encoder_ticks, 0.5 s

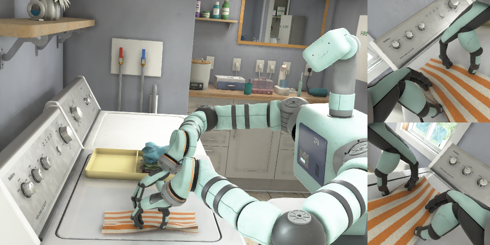R joints 79 37 -70 97 71 -73 95, 535 18 16, -5 24 -97, 98 21 0, 42, tips 13 12 105, 18 66 105, 4 67 105. L joints 66 55 -59 107 74 -72 84, 533 107 17, -4 -24 -97, -98 17 0, 41, tips 13 -12 104, 18 -67 105, 4 -66 105. Torso joints 269. Base. Camera 578 1001 529, -11 -96 -26, -99 9 8
2946,2473,1249,3149,2850,1221,3131,42,13,12,105,18,66,105,4,67,105,2798,2669,1381,3265,2888,1228,3002,41,13,-12,104,18,-67,105,4,-66,105,269,0,0,2048

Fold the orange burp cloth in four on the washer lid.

2946,2472,1248,3147,2852,1222,3130,14,14,32,101,18,53,103,4,59,104,2795,2667,1380,3267,2878,1229,3004,13,14,-31,101,17,-54,104,4,-59,104,268,0,0,2048
